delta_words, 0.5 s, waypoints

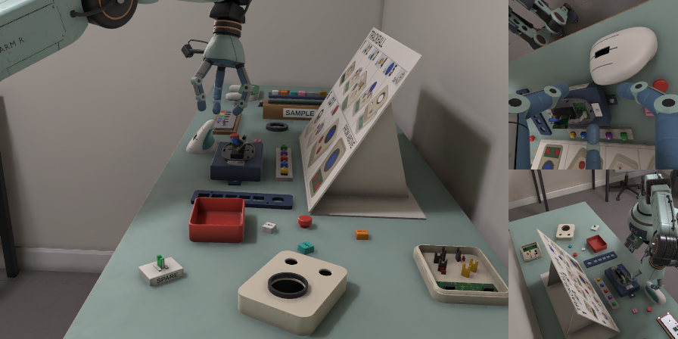R -70 274 1103, -10 95 -29, 77 26 59, 65, tips 0 -41 147, 35 20 146, -35 20 146. Base. Camera 375, 1 35 94, 100 -2 0

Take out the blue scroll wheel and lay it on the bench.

R left 1 up 13 near 31 tipnear 16 ccw 48 close 1t500500500i500500500m500500500 B500500500
